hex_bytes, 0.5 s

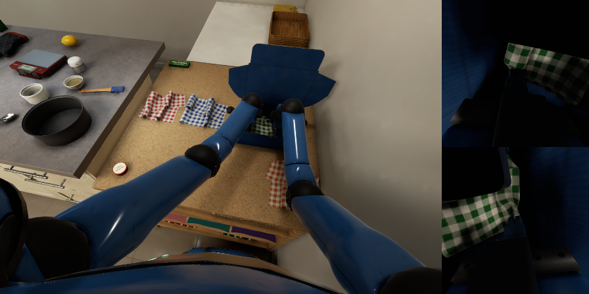R 252 696 615, -1 86 51, 20 -50 84, 2. L 140 695 637, 12 87 48, -21 50 -84, 2. Base. Head 7 56. Camera 731, 0 83 56, 100 0 0

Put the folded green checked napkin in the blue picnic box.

7FA8758B47A37FB7EBFA07F57888B286C7FD7FFF9E800800800800800
